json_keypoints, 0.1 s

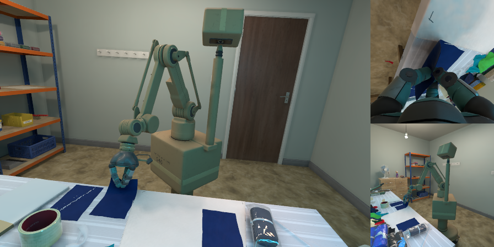R 525 235 801, 33 33 -88, 62 63 47, 0, tips 0 -13 116, 7 4 118, -8 5 118. Camera 756 846 1218, -64 -73 -26, -76 64 7
{"arm": {"points": [485.8, 194.8, 906.6, 519.0, 228.4, 795.9, 531.3, 241.0, 805.2], "thumb": [0.0, -12.7, 116.1], "index": [7.4, 4.3, 118.1], "middle": [-7.9, 4.6, 118.2]}}

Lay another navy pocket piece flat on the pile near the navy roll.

{"arm": {"points": [496.1, 205.6, 942.1, 527.8, 238.1, 830.6, 540.3, 250.8, 839.7], "thumb": [0.0, -0.3, 105.9], "index": [-10.9, -6.4, 98.3], "middle": [10.6, -6.2, 98.2]}}
